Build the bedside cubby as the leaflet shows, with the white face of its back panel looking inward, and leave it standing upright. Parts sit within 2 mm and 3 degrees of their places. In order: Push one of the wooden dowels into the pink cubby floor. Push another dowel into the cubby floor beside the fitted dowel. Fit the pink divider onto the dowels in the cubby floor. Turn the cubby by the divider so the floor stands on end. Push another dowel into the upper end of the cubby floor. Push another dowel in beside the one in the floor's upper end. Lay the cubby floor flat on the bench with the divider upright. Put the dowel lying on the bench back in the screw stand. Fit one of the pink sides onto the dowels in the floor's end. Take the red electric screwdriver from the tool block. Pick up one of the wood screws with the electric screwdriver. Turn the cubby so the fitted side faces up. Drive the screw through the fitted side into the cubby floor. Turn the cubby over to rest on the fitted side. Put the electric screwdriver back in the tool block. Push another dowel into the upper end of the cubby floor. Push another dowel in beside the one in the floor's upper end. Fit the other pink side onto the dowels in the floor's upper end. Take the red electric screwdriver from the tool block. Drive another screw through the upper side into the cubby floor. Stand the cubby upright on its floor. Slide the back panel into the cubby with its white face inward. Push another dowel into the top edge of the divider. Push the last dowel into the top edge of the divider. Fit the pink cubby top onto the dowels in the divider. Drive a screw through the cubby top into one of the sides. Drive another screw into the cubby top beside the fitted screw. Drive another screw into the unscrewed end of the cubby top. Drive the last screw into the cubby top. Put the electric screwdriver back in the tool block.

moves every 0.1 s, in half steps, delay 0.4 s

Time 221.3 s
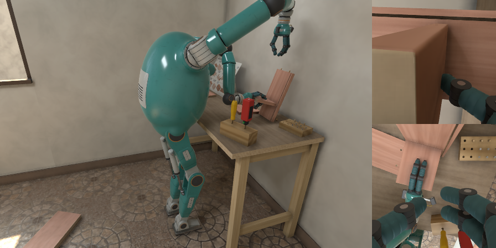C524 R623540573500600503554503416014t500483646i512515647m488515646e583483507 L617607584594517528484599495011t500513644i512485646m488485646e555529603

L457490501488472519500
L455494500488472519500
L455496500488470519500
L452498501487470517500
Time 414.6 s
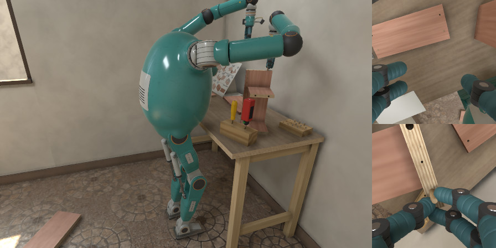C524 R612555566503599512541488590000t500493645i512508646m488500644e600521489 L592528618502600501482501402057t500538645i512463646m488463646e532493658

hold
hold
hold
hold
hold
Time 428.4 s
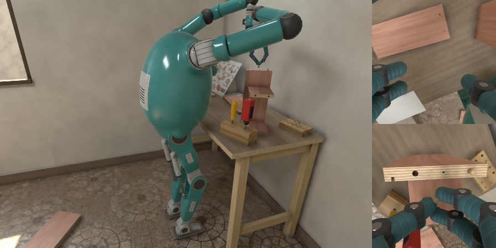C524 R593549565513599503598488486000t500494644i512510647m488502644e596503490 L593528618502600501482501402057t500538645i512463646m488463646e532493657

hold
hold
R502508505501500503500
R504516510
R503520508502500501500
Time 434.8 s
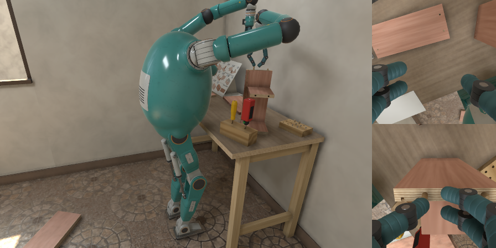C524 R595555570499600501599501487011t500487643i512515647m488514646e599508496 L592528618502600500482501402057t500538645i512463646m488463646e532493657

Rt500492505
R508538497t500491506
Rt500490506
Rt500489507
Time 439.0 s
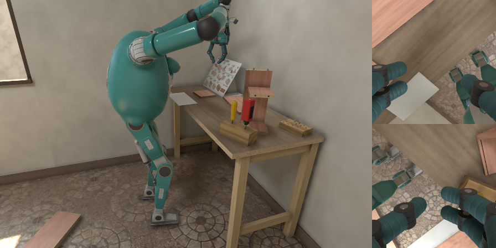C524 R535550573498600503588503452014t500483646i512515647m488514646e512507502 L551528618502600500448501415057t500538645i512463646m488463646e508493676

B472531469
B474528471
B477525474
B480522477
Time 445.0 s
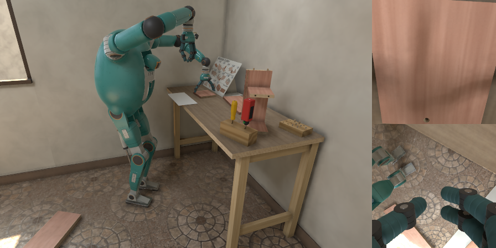C524 R500550585499600503574503433014t500483646i512515647m488514646e461507522 L539632712500600500407500464126t500586639i512416640m488416640e482537745

L500510498
L500508498500500500500
L500508500
L500510502
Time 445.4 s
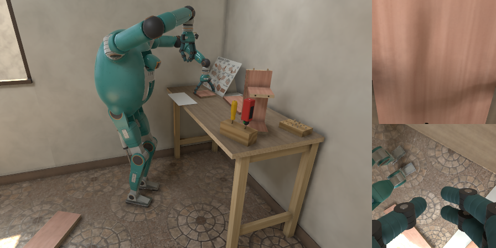C524 R500550585499600503574503433014t500483646i512515647m488514646e461507522 L539634712500600500407500464126t500586639i512416640m488416640e482539745

L500508502
hold
hold
Lt500496503i500503502m500504502
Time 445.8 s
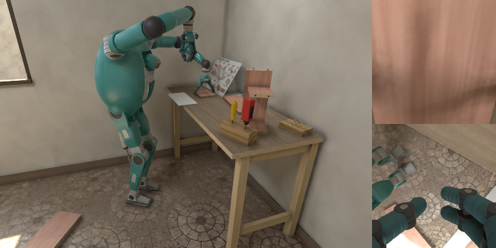C524 R500550585499600503574503433014t500483646i512515647m488514646e461507522 L539636712500600500406500465126t500586639i512416640m488416640e483540745

Lt500488507i500511507m500512507
Lt500488506i500511506m500511506
Lt500489504i500512504m500511504
L500500500t500502499i500501500m500499500
L500502500t500497501i500503501m500503501
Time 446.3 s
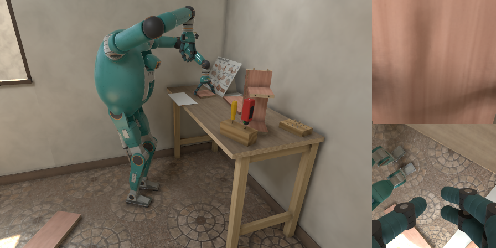C524 R500550585499600503574503433014t500483646i512515647m488514646e461507522 L539637712500600500406500465126t500584640i512417641m488417641e483540745

L500504500t500491504i500507503m500507503
Lt500486505i500510504m500510504
L500506500
Lt500483506i500513505m500512505
L498504500t500484506m500513505
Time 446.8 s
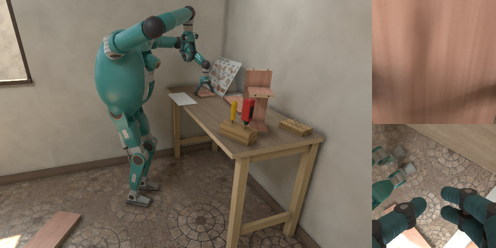C524 R500550585499600503574503433014t500483646i512515647m488514646e461507522 L539637712500600500406500465126t500578643i512424645m488424645e483540745

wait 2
L499506496
L504504479
L507504456
L512504438
L513504432
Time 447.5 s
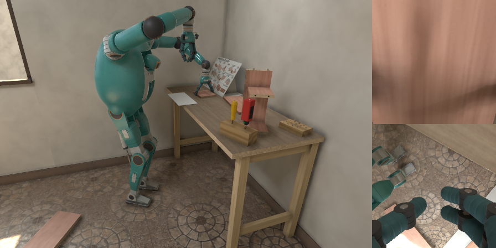C524 R500550585499600503574503433014t500483646i512515647m488514646e461507522 L539637712500600500406500465126t500578643i512424645m488424646e483540744

L512504430
L513504432
L513504432
L512504430
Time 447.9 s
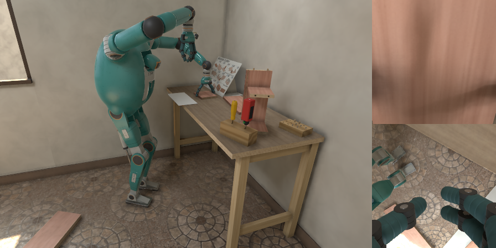C524 R500550586499600503574503433014t500483646i512515647m488514646e461507522 L541637702500600500407500465126t500578644i512424645m488424646e487542740

L513504432
L512504430
L512504430m500511504
L513502432
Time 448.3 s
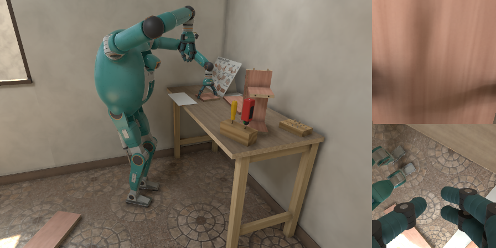C524 R500550586499600503574502433014t500483646i512515647m488514646e461507522 L544637689500600500407500465126t500578644i512424645m488424646e492545732

L513502432
L513504432
L513504432
L513504432
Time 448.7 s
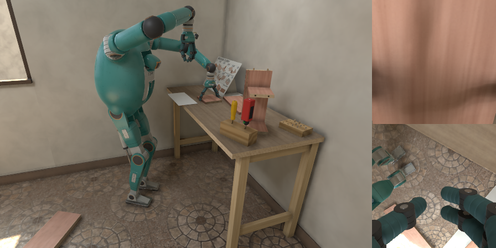C524 R500550586499600503574502433014t500483646i512515647m488514646e461507522 L546636675500600500406500465126t500578644i512424645m488424646e497547723

L512504430
L512504430
L508502431
L504502432
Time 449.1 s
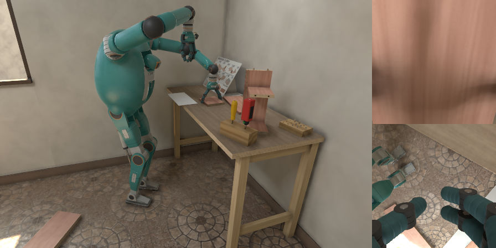C524 R500550586499600503574502433014t500483646i512515647m488514646e461507522 L549636662500600500406500465126t500578644i512424645m488424646e501550712

L494502432
L482502434
L466504446
L454504456
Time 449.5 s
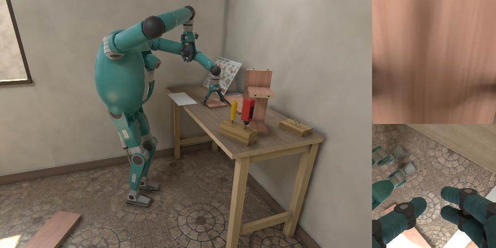C524 R500550586499600503574503433014t500483646i512515647m488514646e461507522 L551636646500600500407500464126t500578644i512424645m488424646e504552700

L444504467500502500500
L438504474
L434504479500502502500
L435504481500504502500
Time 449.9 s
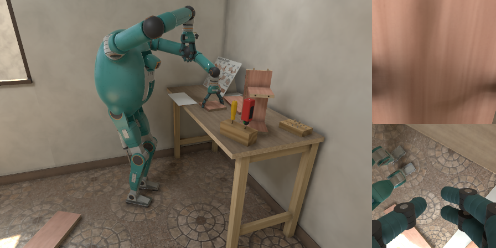C524 R500550585499600503574503433014t500483646i512515647m488514646e461507522 L545636637500600500406500465126t500578644i512424645m488424645e504552694

L435504483
L435504481500502500500
L435504481
L437506482500502502500
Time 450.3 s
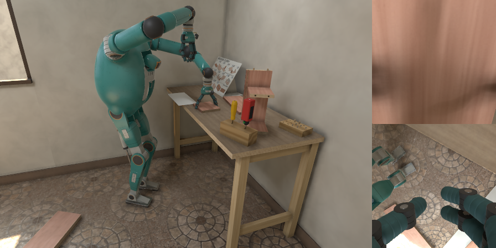C524 R500550585499600503574503433014t500483646i512515647m488514646e461507522 L531636631500600500406500467126t500577644i512423645m488423645e504551696

L446506485500504502500
L454504487
L470504492
hold
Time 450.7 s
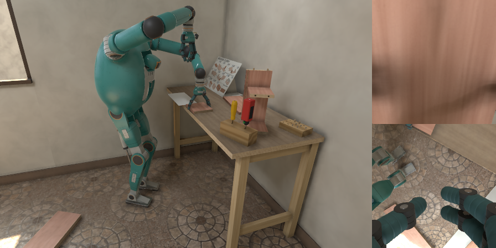C524 R500550585499600503574503433014t500483646i512515647m488514646e461507522 L518636628500600500405500468126t500577644i512423645m488423645e504552697

hold
hold
L496504501
L489504498
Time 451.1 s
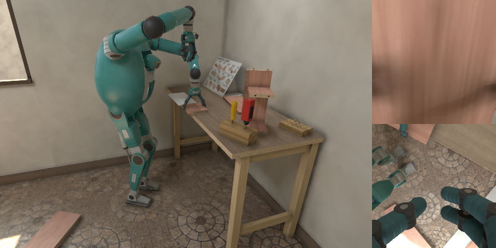C524 R500550585499600503574503433014t500483646i512515647m488514646e461507522 L513636626500600500405500469126t500577644i512423645m488423645e504552696

L481504496
L474504493
L474504493
L483504495
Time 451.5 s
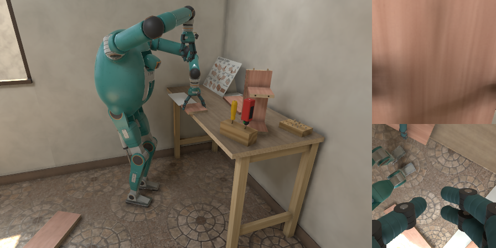C524 R500550585499600503574503433014t500483646i512515647m488514646e461507522 L512636626500600500405500469126t500577644i512423645m488423645e504552696

hold
hold
hold
L498506500t500488504i500510504m500509503
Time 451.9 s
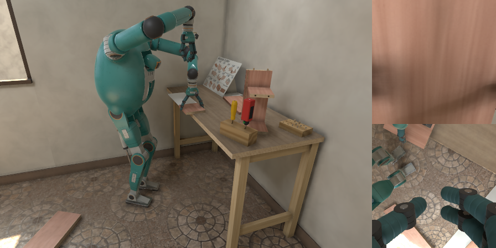C524 R500550585499600503574503433014t500483646i512515647m488514646e461507522 L509636625500600500405500469126t500577644i512423645m488423645e504553695

Lt500496501i500503501m500503501
Lt500501500i500499500m500499500
Lt500502500i500498499m500498499
L500502500t500503499i500497498m500497498
L500498500t500503498i500496497m500496497
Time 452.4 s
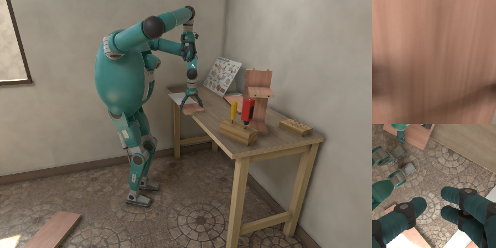C524 R500550585499600503574503433014t500483646i512515647m488514646e461507522 L508637624500600500405500469126t500578643i512422645m488423645e504553695

L500498500t500507494i500492494m500493495
Lt500505496i500495497m500495497
Lt500503498i500498499
Lm500500499
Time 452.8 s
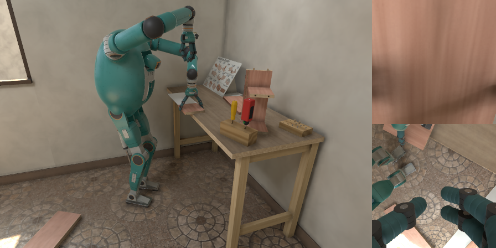C524 R500550585499600503574503433014t500483646i512515647m488514646e461507522 L508637625500600500405499469126t500581642i512420643m488420643e504553695

Lm500501500
hold
R503518504503494495500t500492500i500508500m500509501 L500484500
R506550509505482485500t500485500i500516500m500517501 L500456500
R507578515509472476500i500514500m500515500 L495430507
R510596518512466469500 L486414521
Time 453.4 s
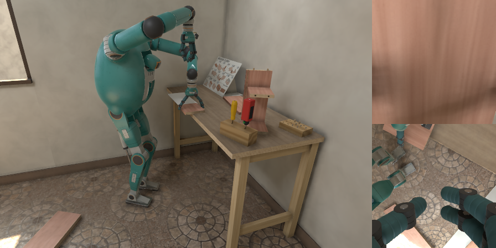C524 R500550585499600503574503433014t500483646i512515647m488514646e461507522 L508637625500600500405500469126t500586639i512415640m488416640e504553695

R510604520514464467500 L478408531
R509606523514464467500 L476408533
R506606521513464465500 L478416531
R504604520513464463500e469574468 L479428529
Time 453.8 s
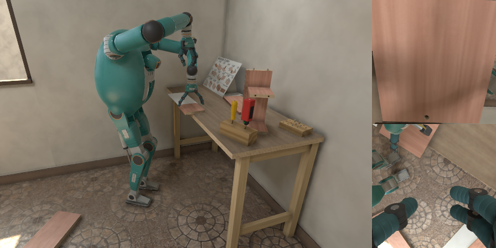C524 R502562588511599509584495446042t500470646i512529647m488529647e460516516 L507625626500600500405500469126t500586639i512415640m488416640e505545699

R500600520513464463500e465574470 L482442522
R496598519512464461500 L487454517
R491596518510466459500 L492470512
R484590520508470458500
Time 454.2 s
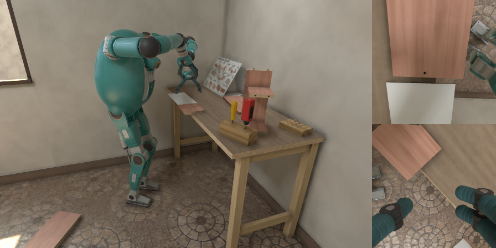C524 R504585593532591524592476469045t500468646i512531647m488531647e455532509 L502606633500600499405500469126t500586639i512415640m488416640e504534708

R476584521505474456500
R470576521504478452500
R463568520502482449500
R457562521497484447500 L500500500
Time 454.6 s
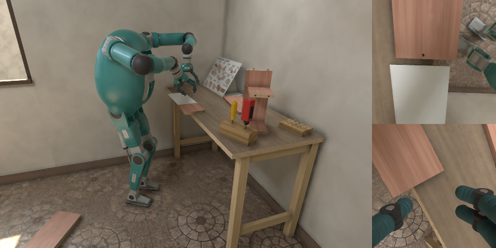C524 R502608599550574544585447492045t500468646i512531647m488531647e445552504 L500597636500600500405500469126t500586639i512415640m488416640e503529711

R458558523495488448500
R460554525495490448500
R462548526494492452500e384590552
R470540524494494458500
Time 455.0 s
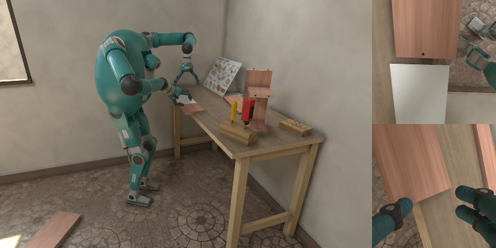C524 R495621604565555553564423501045t500468646i512531647m488531647e426576505 L500598636500600500405500469126t500586639i512415640m488416640e503529711

R478532521493496467500
R483526516495498475500
R489516508496500482500
R495508503
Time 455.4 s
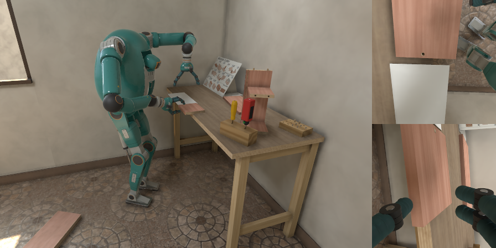C524 R487631609576531557532406508045t500468646i512531647m488531647e402596516 L500597636500600500405500469126t500586639i512415640m488416640e503529711

R500502500
hold
hold
hold
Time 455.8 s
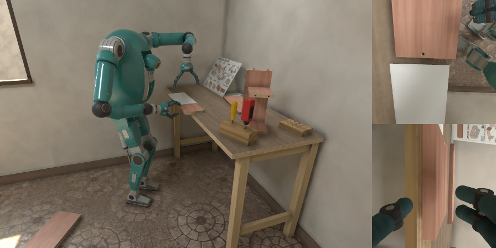C524 R484636612580520557516402511045t500468646i512531647m488531647e387604527 L500598636500600500405500469126t500586639i512415640m488416640e503529711

hold
hold
R500498500
hold
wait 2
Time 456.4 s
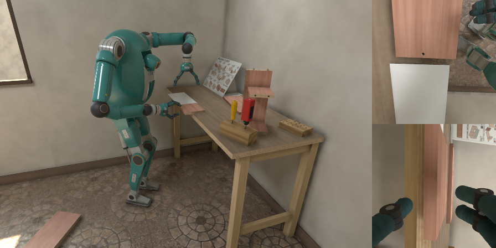C524 R484636612580520556516402511045t500468646i512531647m488531647e387604527 L500598636500600500405500469126t500586639i512415640m488416640e503529711

R506500509505498493500t500505500i500495500m500495500
R509504514510498488500e403548642
R504516509508500488500i500495500m500495500e402542679
R505516505509500486500t500504499e444524656
R513514512509500486500t500501500
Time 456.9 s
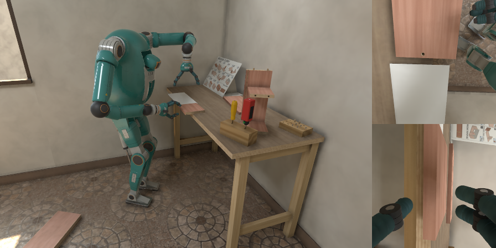C524 R485635613580517557514401510044t500469646i512530647m488530647e383606532 L500598636500600500405500469126t500586639i512415640m488416640e503529711

R520510518510500488500
R527506523506500491500
R534502526503500495500
R536500527
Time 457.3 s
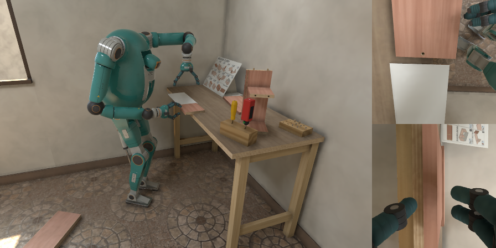C524 R486639615581505558504400503034t500474645i512525647m488526647e370613564 L500598636500600500405500469126t500586639i512415640m488416640e503529711

R533498524
R524500516
R510500508
hold
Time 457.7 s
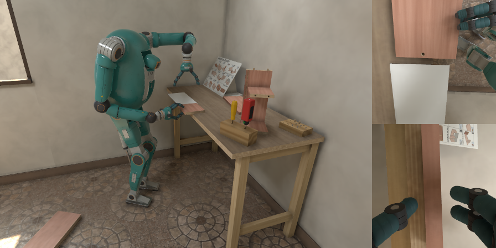C524 R492639620581500558500400500034t500474646i512525647m488525647e377615572 L500598636500600500405500469126t500586639i512415640m488416640e503529711

R500500500
hold
hold
Rt500506500i500495500m500495500
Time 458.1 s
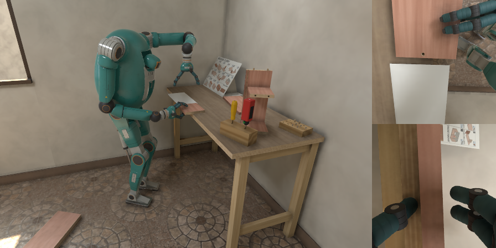C524 R496639623581500558500400500034t500474646i512525647m488525647e380615572 L500598636500600500405500469126t500586639i512415640m488416640e503529711

hold
Rt500506500i500494500m500495500
Rt500506500i500494500m500495500
Rt500506500i500494500m500495500
Rt500506500i500494500m500495500
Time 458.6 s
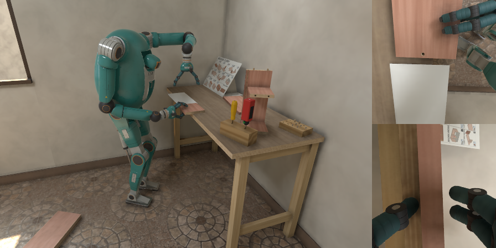C524 R496639622581500558500400500026t500479646i512521647m488522647e380616572 L500598636500600500405500469126t500586639i512415640m488416640e503529711

Rt500500499i500494500m500495500
Ri500499500m500495500
Rm500495500
Rt500510497i500492497m500494498
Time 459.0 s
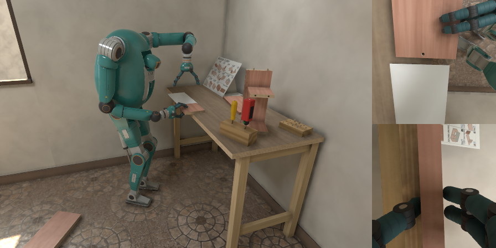C524 R496639622581500558500400500016t500483646i512516647m488517647e380616572 L500598636500600500405500469126t500586639i512415640m488416640e503529711

Rt500528486i500477490m500481491
Rt500541472i500466480m500469481
Rt500544467i500463477m500465478
hold
hold
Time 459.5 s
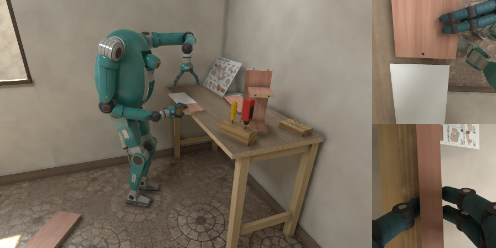C524 R496639623581500558500400500011t500485645i512513646m488513646e380616572 L500598636500600500405500469126t500586639i512415640m488416640e503529711

R500480500
R500460500
R500448500
R505444503500498500500e508500451
R518436507502494498500t500541470m500465478e539500433
R531428512503492495500
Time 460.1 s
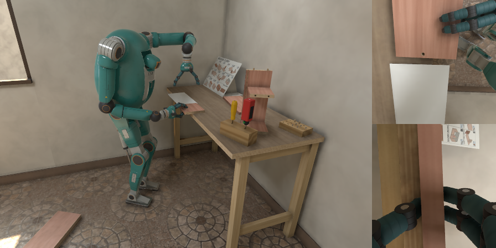C524 R496635622581500558500400500010t500485644i512513646m488513646e380615569 L500598636500600500405500469126t500586639i512415640m488416640e503529711

R526428517
R509442516e632452359
R500454512500504500500e604454407
R493462516498506502500e561472461
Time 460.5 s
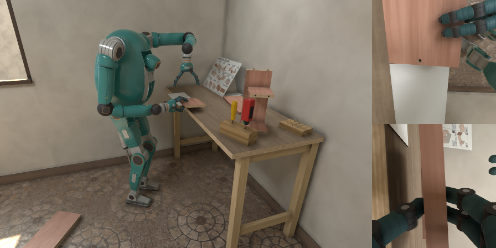C524 R500622624579499561499400499010t500485644i512513647m488513646e388615553 L500597636500600500405500469126t500586639i512415640m488416640e503529711

R491470516498506502500
hold
hold
hold
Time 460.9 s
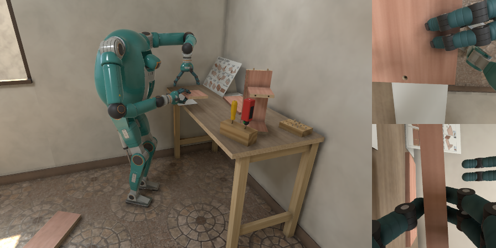C524 R501612627580499560499400499010t500485644i512513647m488513646e411606531 L500598636500600500405500469126t500586639i512415640m488416640e503529711

R500498500
B503499497
B512496487
B526491472
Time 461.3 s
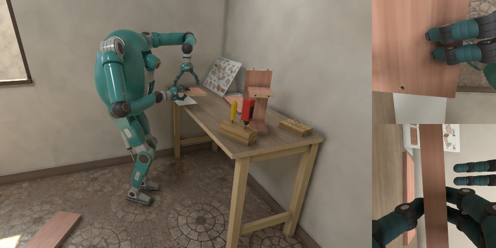C524 R500609628581500558500400500010t500485644i512513647m488513646e412606531 L500598636500600500405500469126t500586639i512415640m488416640e503529711

B540485457
B549481447
B553479442
Ri500462476m500464477 B552479443
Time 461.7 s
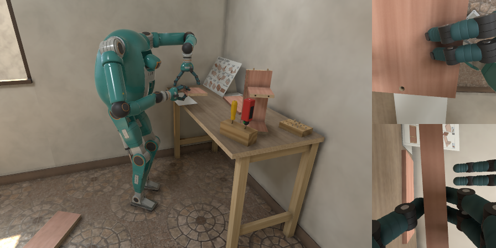C524 R504609623583500555500400500010t500485644i512513647m488513646e413606528 L504597630500600499404500473126t500586639i512415640m488416640e511529704

B547482448
B538486458
B526490471
B512495486
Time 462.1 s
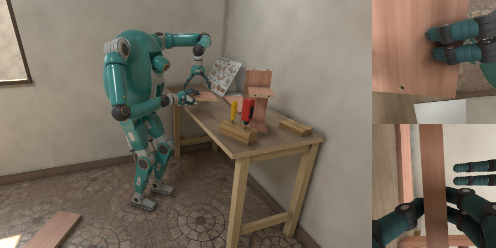C524 R520609596591500542500400500010t500485644i512513647m488513646e415606515 L521598603499600500401499488126t500586639i512415640m488416640e542529672

hold
hold
hold
hold
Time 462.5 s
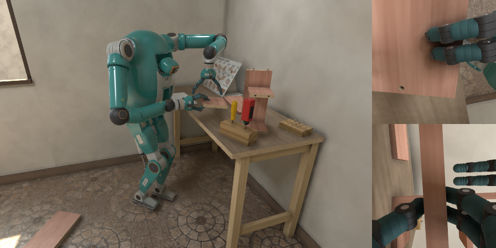C524 R529610573595500531500400499010t500485644i512513647m488513646e416606507 L532598581499600500400499499126t500586639i512415640m488416640e557529651

hold
hold
hold
hold
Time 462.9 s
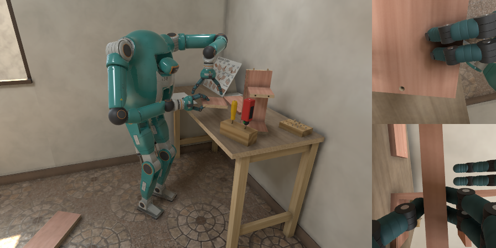C524 R528609575595500532500400500010t500485644i512513647m488513646e415606508 L531598582500600500400500499126t500586639i512415640m488416640e556529652

hold
L517500531t500493505i500508505m500505504
L534500566t500488506i500513506m500510506
Rt500541471m500464476 L548500586t500487506i500513505m500511506
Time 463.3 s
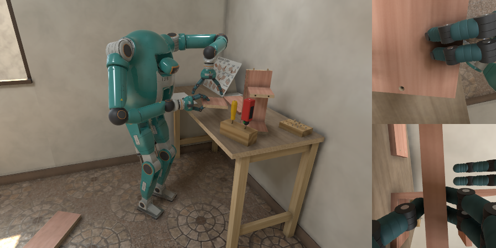C524 R528609575595500532500400500010t500485644i512513647m488513646e415606508 L531598582500600500400500499126t500586639i512415640m488416640e556529652

L552500590501496502500t500489503i500512503m500513504
L551488563501478506500t500494501i500511501m500511502
L546472529501460511500t500497500i500513500m500513500
L543464508501450513500t500498500i500512500m500511500
